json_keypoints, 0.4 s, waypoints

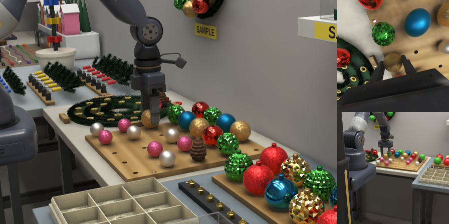R 467 -37 31, 0 0 -100, -1 -100 0, 49. Base. Camera -32 -1342 423, 37 89 -26, 92 -40 -4
{"arm": {"points": [466.7, -37.2, 151.0, 466.9, -2.5, 31.1, 466.4, -71.3, 30.9]}, "base": [0.0, 0.0, 0.000]}

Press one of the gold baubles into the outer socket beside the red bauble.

{"arm": {"points": [466.4, -37.1, 170.6, 466.8, -3.9, 50.7, 466.3, -69.5, 50.5]}, "base": [-0.2, 0.0, 0.000]}
